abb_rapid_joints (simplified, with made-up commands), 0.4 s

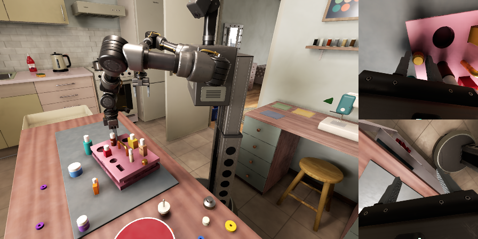R joints 110 35 -114 123 -71 7 85, 448 -240 1042, 0 0 -100, -100 0 0, 80. L joints 102 7 -135 89 -47 13 -168, 550 125 924, 0 0 -100, -35 94 0, 34. Torso joints 812. Base. Camera 249 952 1413, -5 -90 -43, -100 5 2
T_ROB_R: MoveAbsJ [110.3,35.2,-114.0,122.8,-71.0,7.5,85.3], v10, fine, tool0;
T_ROB_R: g_MoveTo 80.0;
T_ROB_L: MoveAbsJ [102.1,6.8,-134.7,88.6,-46.8,13.2,-167.6], v10, fine, tool0;
T_ROB_L: g_MoveTo 34.2;
Set_torso [811.7];
Set_base [0.0,0.0,0.0];

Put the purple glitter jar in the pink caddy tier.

T_ROB_R: MoveAbsJ [110.4,35.2,-114.0,122.9,-71.0,7.4,85.4], v10, fine, tool0;
T_ROB_L: MoveAbsJ [103.3,7.0,-134.4,89.4,-47.2,13.8,-167.5], v20, fine, tool0;
T_ROB_L: g_MoveTo 33.1;
